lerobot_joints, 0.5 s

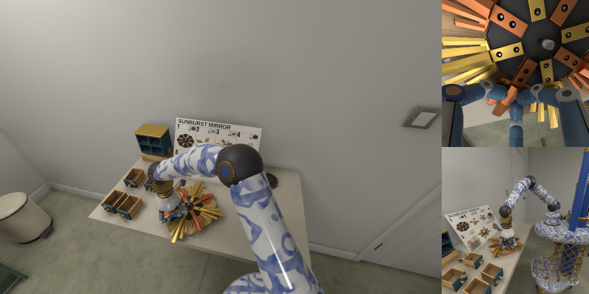R joints -25 47 31 88 -26 54 -149, 418 370 30, -3 -1 -100, -84 -54 3, 10, tips 0 -20 132, 8 6 130, -8 6 130. Torso joints 502. Base. Camera 26 155 717, 78 4 -63, 5 -100 0
{"j1.pos": -24.9, "j2.pos": 46.5, "j3.pos": 30.9, "j4.pos": 88.4, "j5.pos": -26.2, "j6.pos": 54.3, "j7.pos": -148.7, "grip.pos": 7, "thumb_x.pos": 0.0, "thumb_y.pos": -19.8, "thumb_z.pos": 131.7, "index_x.pos": 7.5, "index_y.pos": 5.9, "index_z.pos": 130.0, "middle_x.pos": -7.6, "middle_y.pos": 6.0, "middle_z.pos": 129.8, "t1.pos": 501.6, "forward.pos": 0.0, "left.pos": 0.0, "turn_left.pos": 0.0}

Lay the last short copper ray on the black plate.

{"j1.pos": -25.1, "j2.pos": 47.1, "j3.pos": 30.6, "j4.pos": 88.5, "j5.pos": -26.6, "j6.pos": 53.6, "j7.pos": -148.5, "grip.pos": 7, "thumb_x.pos": 0.0, "thumb_y.pos": -20.9, "thumb_z.pos": 131.7, "index_x.pos": 8.5, "index_y.pos": 5.9, "index_z.pos": 129.9, "middle_x.pos": -8.7, "middle_y.pos": 6.0, "middle_z.pos": 129.7, "t1.pos": 501.4, "forward.pos": 0.1, "left.pos": -0.2, "turn_left.pos": 0.0}
